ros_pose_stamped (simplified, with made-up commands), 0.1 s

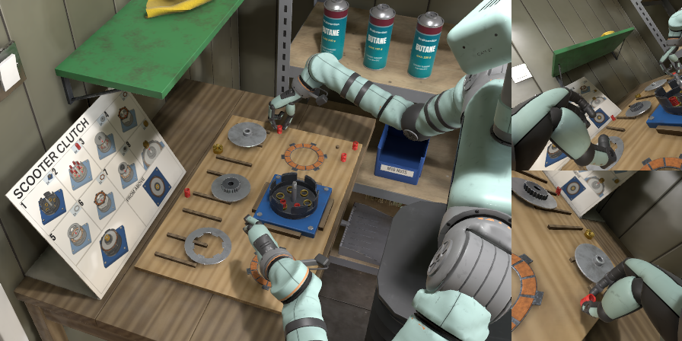R 532 -410 37, 1 11 -99, 94 34 5, 3, tips 13 28 104, 13 51 106, 6 37 62. L 430 51 115, 36 -54 -76, -71 36 -60, 19, tips 14 -18 90, 14 -62 91, 5 -37 63. Base. Camera 155 795 1043, 26 -69 -68, -94 -35 0
right_pose: {position: {x: 0.5325, y: -0.4098, z: 0.0368}, orientation: {x: -0.574, y: -0.817, z: -0.050, w: 0.028}}
right_gripper: {position: 0.0035}
right_thumb: {thumb_x: 0.0127, thumb_y: 0.0279, thumb_z: 0.1044}
right_index: {index_x: 0.0130, index_y: 0.0510, index_z: 0.1055}
right_middle: {middle_x: 0.0055, middle_y: 0.0368, middle_z: 0.0620}
left_pose: {position: {x: 0.4301, y: 0.0507, z: 0.1153}, orientation: {x: -0.447, y: 0.824, z: -0.346, w: 0.032}}
left_gripper: {position: 0.0189}
left_thumb: {thumb_x: 0.0137, thumb_y: -0.0177, thumb_z: 0.0904}
left_index: {index_x: 0.0139, index_y: -0.0616, index_z: 0.0912}
left_middle: {middle_x: 0.0053, middle_y: -0.0369, middle_z: 0.0626}
base: {forward: 0.0000, left: 0.0000, turn_left: 0.000}

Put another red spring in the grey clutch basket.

right_pose: {position: {x: 0.5312, y: -0.4068, z: 0.0420}, orientation: {x: -0.574, y: -0.817, z: -0.050, w: 0.028}}
right_gripper: {position: 0.0000}
right_thumb: {thumb_x: 0.0137, thumb_y: 0.0359, thumb_z: 0.1023}
right_index: {index_x: 0.0139, index_y: 0.0430, index_z: 0.1035}
right_middle: {middle_x: 0.0055, middle_y: 0.0367, middle_z: 0.0593}
left_gripper: {position: 0.0195}
left_thumb: {thumb_x: 0.0137, thumb_y: -0.0169, thumb_z: 0.0902}
left_index: {index_x: 0.0141, index_y: -0.0617, index_z: 0.0909}
left_middle: {middle_x: 0.0045, middle_y: -0.0369, middle_z: 0.0622}
base: {forward: 0.0000, left: -0.0001, turn_left: 0.000}
